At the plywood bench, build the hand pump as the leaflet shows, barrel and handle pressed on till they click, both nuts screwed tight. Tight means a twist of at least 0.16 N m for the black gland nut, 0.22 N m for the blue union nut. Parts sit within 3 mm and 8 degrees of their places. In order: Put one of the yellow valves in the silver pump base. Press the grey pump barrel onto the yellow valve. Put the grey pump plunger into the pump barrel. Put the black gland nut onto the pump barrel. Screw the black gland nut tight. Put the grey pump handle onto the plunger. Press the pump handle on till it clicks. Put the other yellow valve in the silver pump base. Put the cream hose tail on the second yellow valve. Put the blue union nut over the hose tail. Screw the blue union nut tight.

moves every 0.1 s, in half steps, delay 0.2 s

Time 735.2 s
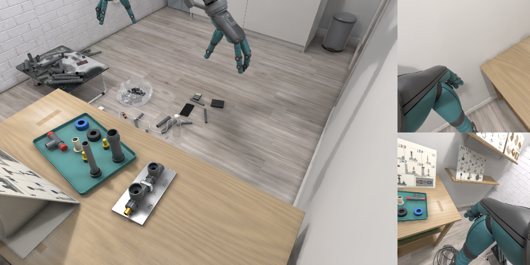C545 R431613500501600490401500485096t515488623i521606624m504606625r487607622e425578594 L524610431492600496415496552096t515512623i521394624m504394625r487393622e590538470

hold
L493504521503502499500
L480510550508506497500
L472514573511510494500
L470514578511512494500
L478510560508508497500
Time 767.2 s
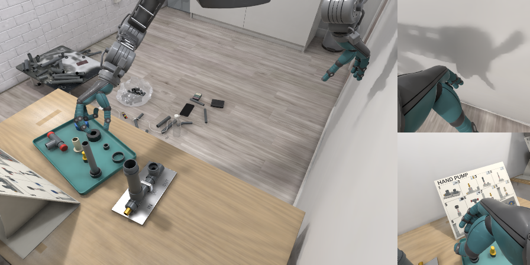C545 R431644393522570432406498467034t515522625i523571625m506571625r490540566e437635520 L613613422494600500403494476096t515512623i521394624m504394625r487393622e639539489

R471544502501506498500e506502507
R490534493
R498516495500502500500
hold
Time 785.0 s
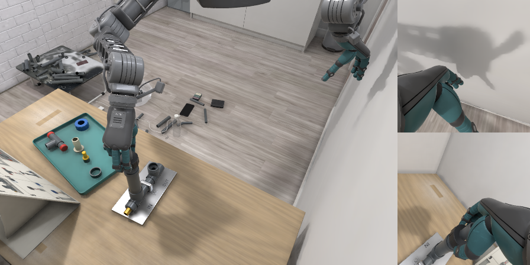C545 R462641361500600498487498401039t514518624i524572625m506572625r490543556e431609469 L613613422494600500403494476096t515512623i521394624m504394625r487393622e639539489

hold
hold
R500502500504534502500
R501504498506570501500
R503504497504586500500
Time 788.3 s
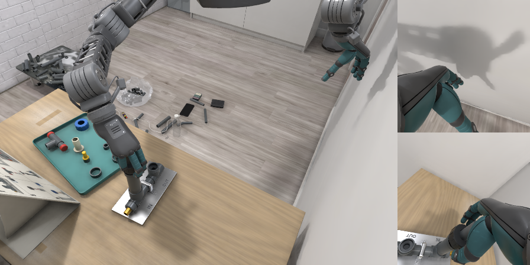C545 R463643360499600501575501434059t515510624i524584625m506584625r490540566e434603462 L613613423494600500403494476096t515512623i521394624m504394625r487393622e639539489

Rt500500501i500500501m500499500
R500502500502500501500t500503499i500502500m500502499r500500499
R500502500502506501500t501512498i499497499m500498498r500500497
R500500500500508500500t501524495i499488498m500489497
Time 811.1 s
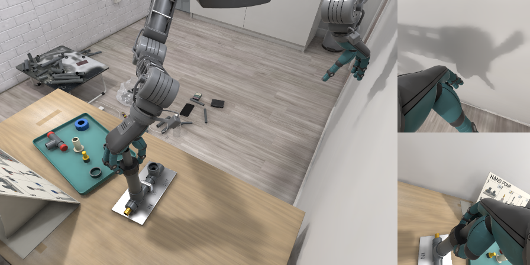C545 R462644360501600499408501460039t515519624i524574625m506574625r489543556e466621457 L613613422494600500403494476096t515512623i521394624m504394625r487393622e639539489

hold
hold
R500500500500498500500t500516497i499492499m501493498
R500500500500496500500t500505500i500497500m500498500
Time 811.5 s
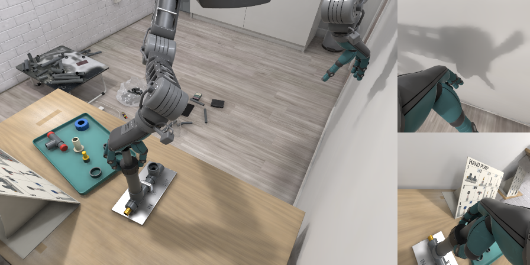C545 R462644360500600500401500490039t515519624i524574625m506574625r489543556e473616452 L613613422494600500403494476096t515512623i521394624m504394625r487393622e639539489

R498500499500494500500t500499500i500501500m500501500
R500500500500486500500t500497500i500503500m499503500
R500500500500452500500t500496500i500505500m500505500
R498502499500414500500t500491500i500509500m500509500r500498504
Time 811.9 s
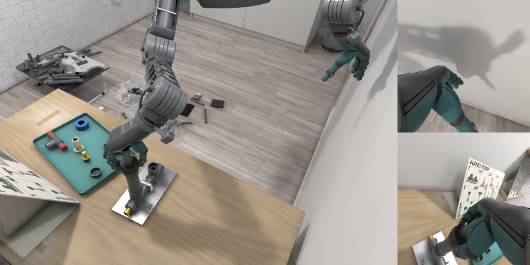C545 R462644360500600500401500487042t515518624i524574625m506575625r489543556e472616452 L613613422494600500403494476096t515512623i521394624m504394625r487393622e639539489

R498502499500396500500t500493500i500507500r500499505
R500500500500392500500t500496500r500500507e418524556
R503496499500392500500m501501500r501499506
R501498498498392499500r501499505
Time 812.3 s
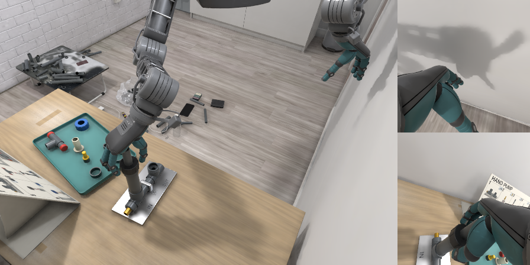C545 R462645360500600501420500440058t515510624i524583625m506583625r489541559e462623461 L613613423494600500403494476096t515512623i521394624m504394625r487393622e639539489

R501498498499392497500
R503498499501392498500
R501498498501392498500
R501498498499392497500
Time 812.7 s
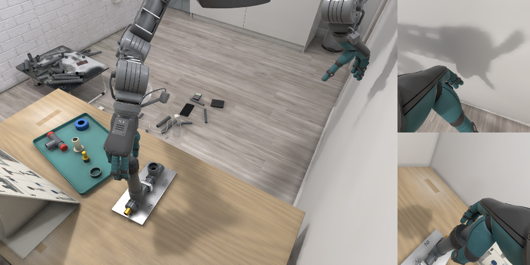C545 R462645360499600501486501401060t515510624i524584625m507584625r490541565e447623469 L613613423494600500403494476096t515512623i521394624m504394625r487393622e639539489

R500498500500392496500
R500498500500392496500
R501496498499400497500
R501498498501406498500t500502500i499499500m500499500
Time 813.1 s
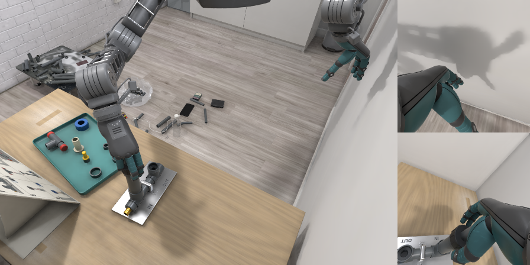C545 R463645361499600501560501420060t515510624i524584625m507584625r490541566e442615465 L613613423494600500403494476096t515512623i521394624m504394625r487393622e639539489

R502498501500430500500t500513500i499488500m500488500
R502496501500462500500
Rt500507500i500489500m500489500
Rt500501500i500503500m500502500
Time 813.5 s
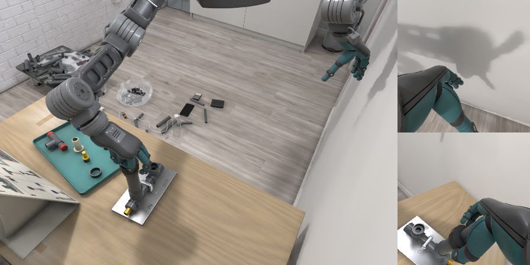C545 R463644360500600500596500473053t515513624i524581626m507581625r490541566e449602451 L613613422494600500403494476096t515512623i521394624m504394625r487393622e639539489

R500502500500504500500t501510498i500500499m500499498r500500498
R498502499500506500500t501519496i499496498m499496497r500500497
R500502500500528500500i499494499m499494498
R501502498500564500500t501520496i499489499m500488498r500500497
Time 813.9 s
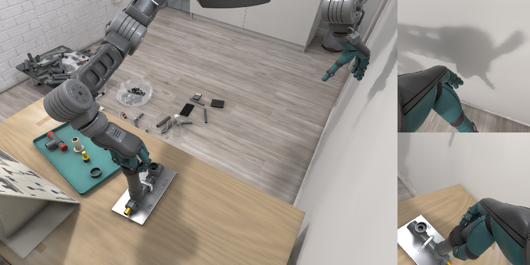C545 R463644361500600500597500477043t515518624i523575625m507576625r490541565e450600450 L613613422494600500403494476096t515512623i521394624m504394625r487393622e639539489

R500504500500588500500t502519496i499488498r500500497
R497504501500594500500e467562569
R497504501500594500500r500500497
R498504499500596500500t502520496m499489497
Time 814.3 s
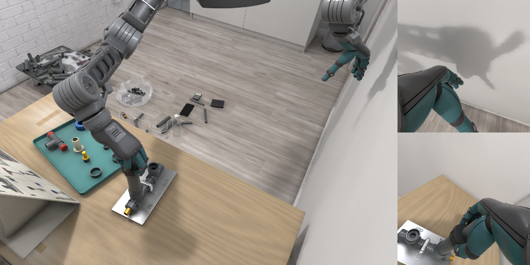C545 R463645360500600501581501442040t515520624i524575625m507575625r490541561e444610459 L613613423494600500403494476096t515512623i521394624m504394625r487393622e639539489

R497504501499596502500
R497504501499596502500r500501498e521534518
R498502499497572501500
R498502499498536499500
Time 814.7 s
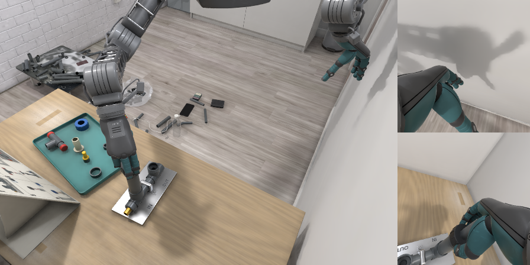C545 R462645360500600501526501404039t515520624i524574625m506575625r490541558e441618469 L613613422494600500403494476096t515512623i521394624m504394625r487393622e639539489

Rr499501499
hold
hold
R500502500501506503500
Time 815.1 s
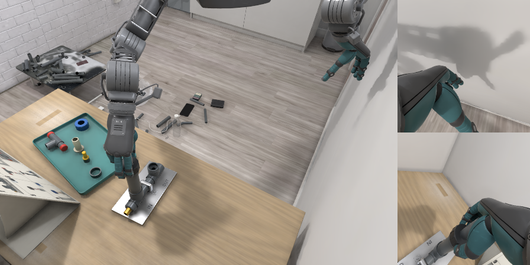C545 R462645360501600500493500400039t515520624i524574625m506574625r490542557e444622470 L613613422494600500403494476096t515512623i521394624m504394625r487393622e639539489

R498502499501518503500
R498502499500528500500
R497502501500530500500
R497502501500530500500
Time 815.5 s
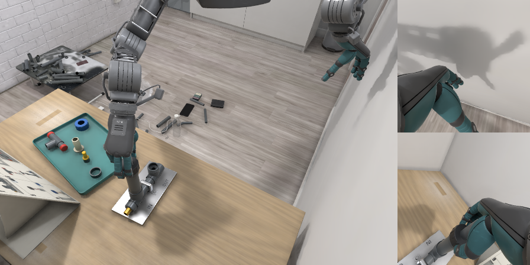C545 R462645360500600500488500401039t515520624i524574625m506574625r489542556e445622469 L613613422494600500403494476096t515512623i521394624m504394625r487393622e639539489

R497502501499530502500t504521495r500501500
R500502500499526502500
R500502500500518500500
R500502500500512500500t507521495
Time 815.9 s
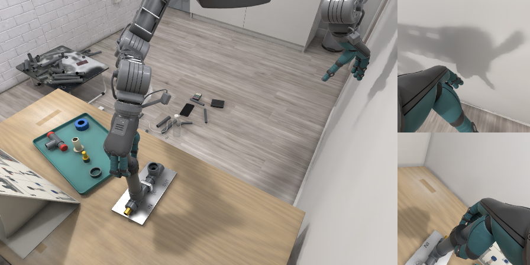C545 R462645360500600500467500406039t513520624i524573625m506574625r489543556e448623468 L613613422494600500403494476096t515512623i521394624m504394625r487393622e639539489

R497502501500510500500
R497502501500510500500
R500500500500498500500
hold
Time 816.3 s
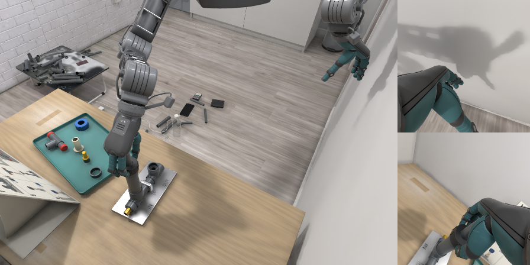C545 R462645360500600500458500409039t512520624i524573625m506575625r489543556e450624467 L613613422494600500403494476096t515512623i521394624m504394625r487393622e639539489

Rt508521495
R500500500500500500500
hold
R500500500500508500500
R500500500500522500500
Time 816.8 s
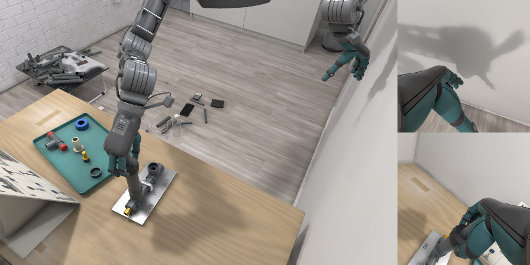C545 R462645360500600500459500409039t514520624i524573625m506574625r489543556e450624467 L613613422494600500403494476096t515512623i521394624m504394625r487393622e639539489

R502500501500524500500
hold
R500500500
hold
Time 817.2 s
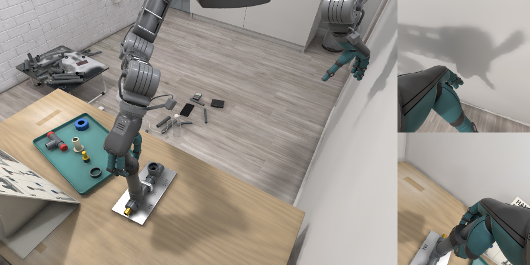C545 R462645360501600500450501413039t514520624i524574625m506574625r489543556e452624466 L613613422494600500403494476096t515512623i521394624m504394625r487393622e639539489

hold
Rt503511498i499495499m500495498
Rt501500500i500500501m500499500
Rt500498500i500502500m500502500
Rt500496500i500504500m500504500
Rt501491500i500510500m500510500r500499502
Rt501491500m500508500r500499505
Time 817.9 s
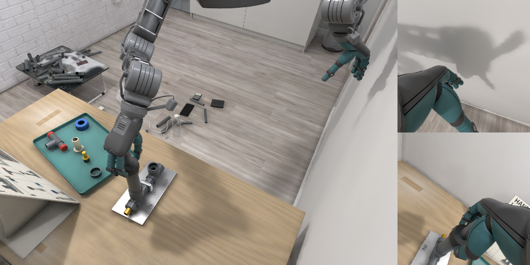C545 R462645360500600500449500414044t514517624i524575625m506576625r489543556e452624466 L613613422494600500403494476096t515512623i521394624m504394625r487393622e639539489

Rt501494500i499505500r500499505
Rt500498500r500499505
Rr501499504
Rt500501500r501498504
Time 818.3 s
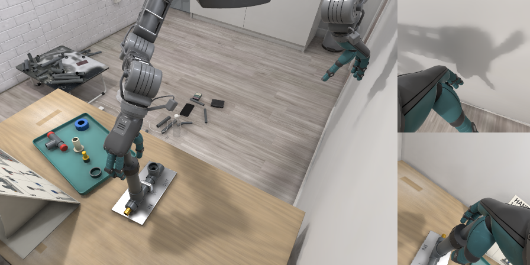C545 R462645360500600500449500414061t515509624i524584626m506584625r489542561e452624466 L613613422494600500403494476096t515512623i521394624m504394625r487393622e639539489

R500486500
R500460500
R498434499r500500501
R499418497
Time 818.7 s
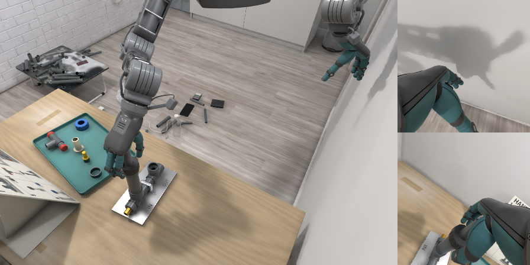C545 R462643360500600500449500414060t515509624i523584625m506585625r490540565e452624465 L613613423494600500403494476096t515512623i521394624m504394625r487393622e639539489

R500422500
R502438501
R500460500
hold
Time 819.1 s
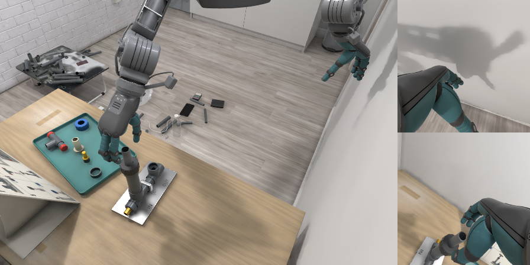C545 R462627360500600500449500414060t515509624i523584625m506585625r490540566e452619461 L613613422494600500403494476096t515512623i521394624m504394625r487393622e639539489

R500496500
hold
hold
Rt500499500i500502500m500499500
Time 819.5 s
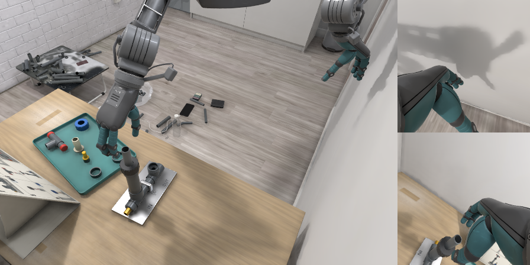C545 R462623360500600500449500414060t515509624i523584625m506585625r490540566e453617459 L613613422494600500403494476096t515512623i521394624m504394625r487393622e639539489

Rt500495501i498507501m499489497
Rt500487501i495514501m499468479
Rt500482500i494517499m500463461
Rt500484498i494513497m501474457
Rm501490472
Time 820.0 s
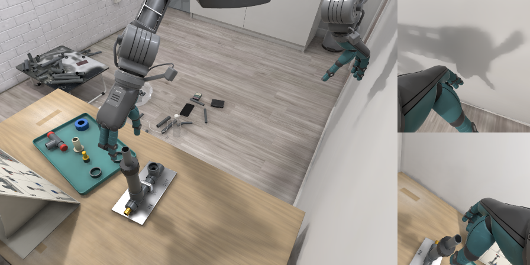C545 R462623360500600500449500414063t515500625i520596627m505560612r490540566e453617459 L613613422494600500403494476096t515512623i521394624m504394625r487393622e639539489

hold
Rm500500496
hold
R491494505497496501500t500512501i499488501
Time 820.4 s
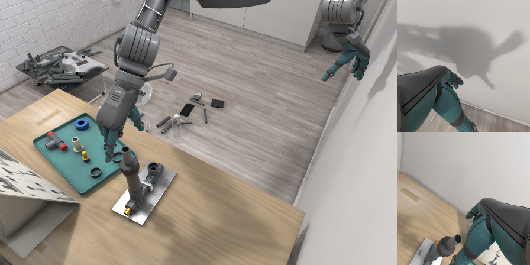C545 R462623360500600500449500414071t515488623i515604624m506543576r490540566e453617459 L613613422494600500403494476096t515512623i521394624m504394625r487393622e639539489

R478482514497488503500
R457484529495478507500t500514501i500487501
R437498544492470508500t500512500i500489500
R425518556494466508500t500513500i500489500
